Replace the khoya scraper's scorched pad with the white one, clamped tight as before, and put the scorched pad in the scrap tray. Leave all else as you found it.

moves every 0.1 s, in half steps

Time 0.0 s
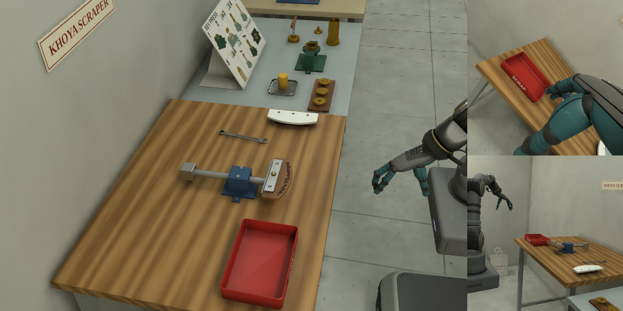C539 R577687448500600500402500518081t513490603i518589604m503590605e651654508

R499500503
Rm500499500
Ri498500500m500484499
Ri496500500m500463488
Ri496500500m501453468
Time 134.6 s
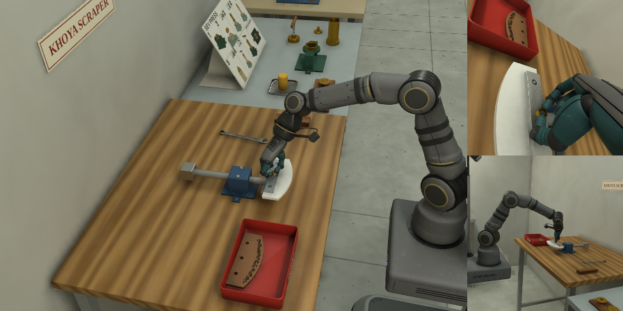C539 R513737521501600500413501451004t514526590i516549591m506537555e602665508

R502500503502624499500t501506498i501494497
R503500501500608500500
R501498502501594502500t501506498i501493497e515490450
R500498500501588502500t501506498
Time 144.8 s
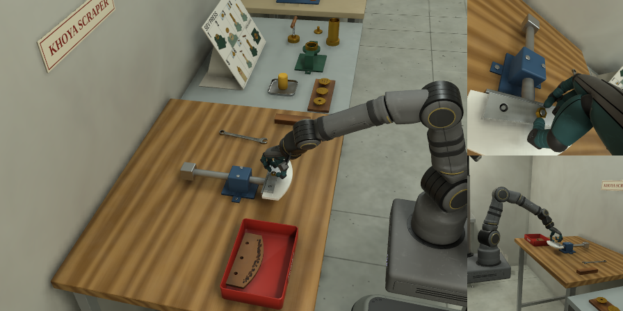C539 R514737521501600499432501573011t514522590i514555592m506537560e606661488

R497498504501412502500m499500502
R496498505500416500500e505500529
R497500504500414500500m500500501
R497498504498408501500
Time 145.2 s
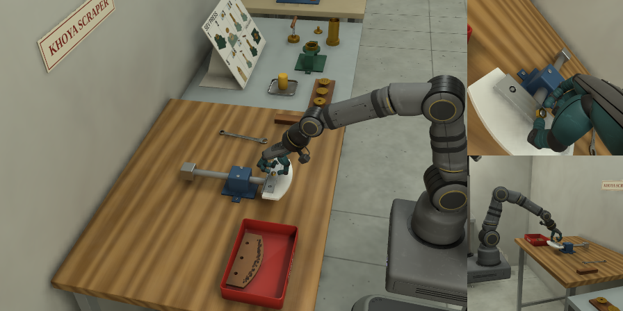C539 R514737521501600500402501521011t514523590i514556592m505536562e607661493

R496500500498398501500
R495498498498382501500
R495500498498368501500
R497498499498360501500
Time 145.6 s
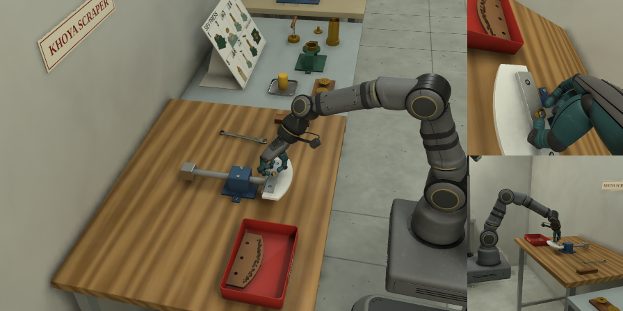C539 R513737521501600501410501457011t514523590i514556592m505537563e600664500

R497500499498356501500
R499502498498356501500
R502504499498364501500
R502506499499382498500
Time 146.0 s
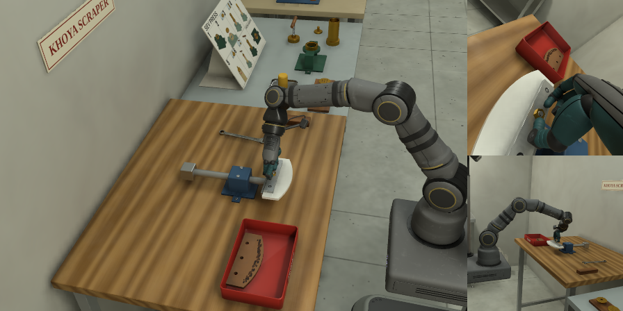C539 R513737521500600500464500407011t514523590i514556592m505537563e585675511

R503504501499410498500
R502502499499448498500
hold
hold
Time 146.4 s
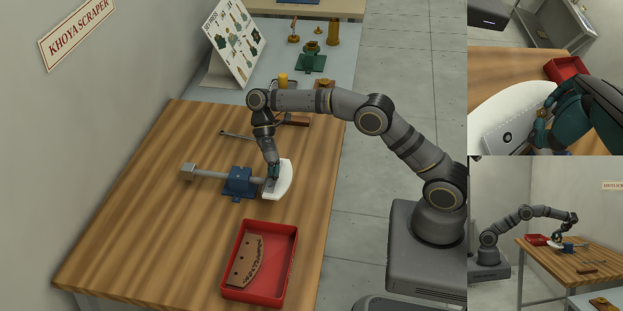C539 R513737521500600500513500401011t514523590i514556592m505537563e577684514

hold
hold
Rt500505500i500495500
hold
Ri500495500
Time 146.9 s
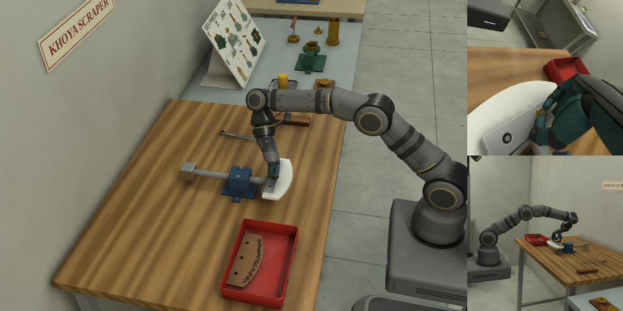C539 R513737520500600500514500401005t514526590i515552592m505537563e577684514

Ri500495500
Rt500497500i501495500
Rt500498500i500499499
Rt501502498i501497497m500500498
Rt501505498i501495497m500500497
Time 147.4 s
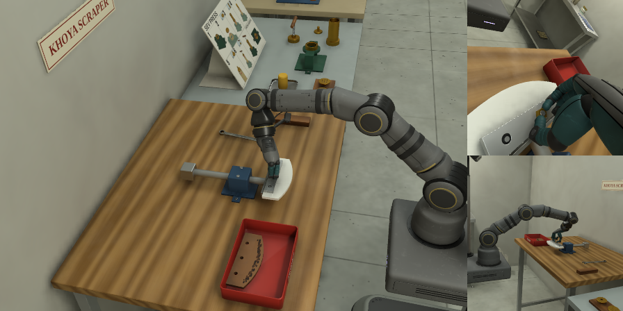C539 R513737520500600500514500401004t515526590i515549591m506537561e577684514

R499500503500520500500i501495497
R498500501501564502500i501494497m500500497
R498500501501608502500t500504499
R499498503500634500500t500506498i501493497m500500497
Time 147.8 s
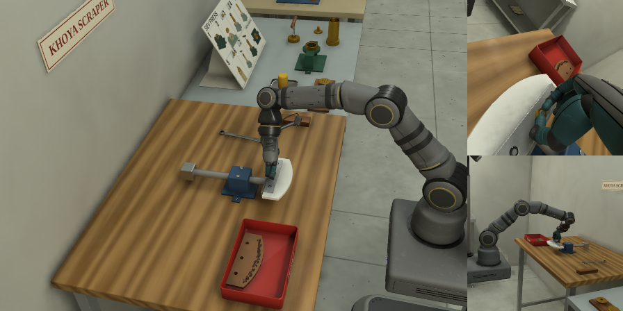C539 R513737520500600501474500403004t515527590i515548591m506537558e583678512

R499498503500640500500
R500500504500640500500m500500497
R500500504500638500500
R502500503500636500500
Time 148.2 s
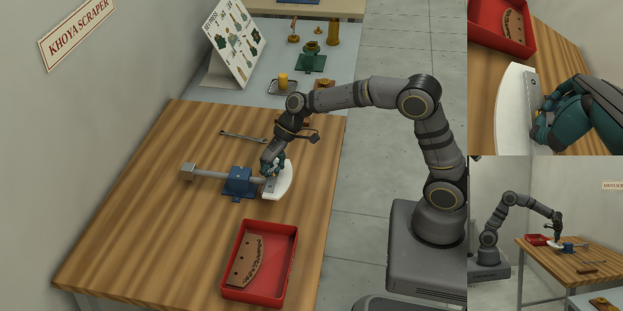C539 R513737521500600500416501446004t515527590i515548592m506537555e598665503

R502500503500628500500m500500498
R502500503500612500500
R501500502501596502500e526490456
R501500502501588502500
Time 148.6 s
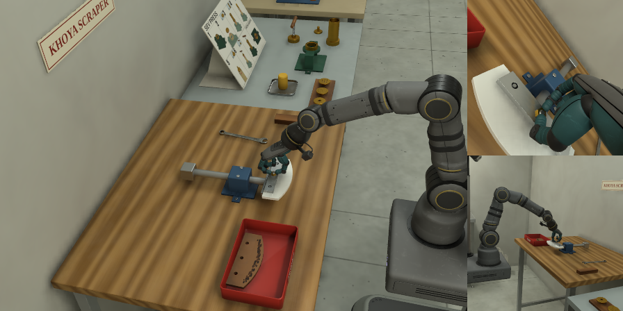C539 R513737522501600500402501520003t515527590i515549592m506537553e606661494

R502500499500586500500
R500500500500586500500
R500500500502588499500
R501500502502602499500
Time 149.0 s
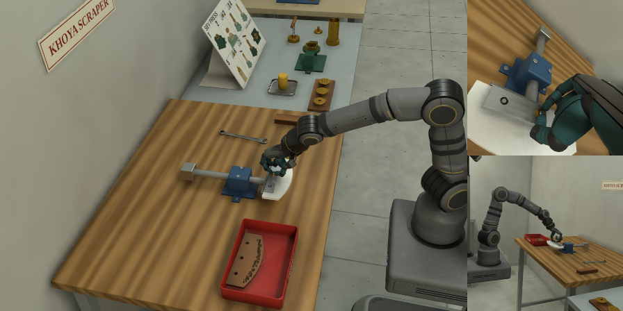C539 R514737522500600499425501566003t515527590i515549592m506537553e606661489

R501500502502620499500
R501500502504634500500
R503500501504640500500e402548440
R502500499503640498500
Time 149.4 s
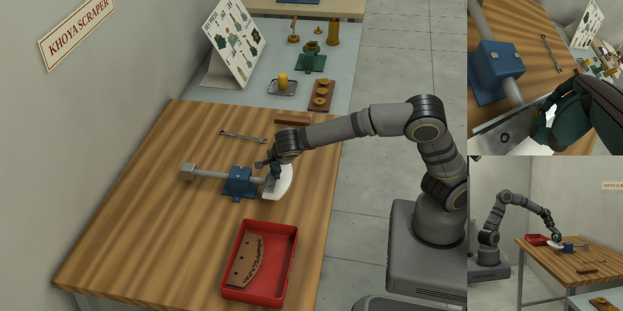C539 R514737521499600499493501600003t515527590i515548592m506537553e595665482

R502500499501640497500
R501500497501640497500
R501500497501638497500
R501502497501602497500
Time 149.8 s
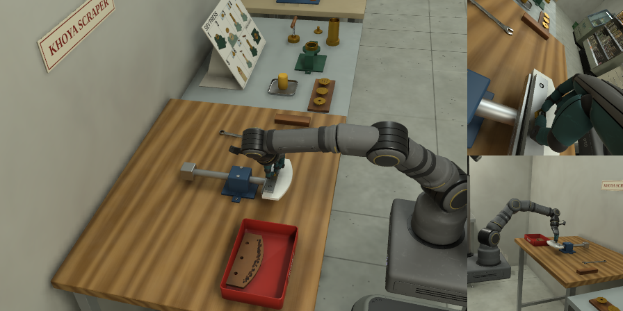C539 R514737521499600500561501579003t514526590i515548592m506537553e576679478

R499502498501556497500
R500502500
R500502500499504498500
hold
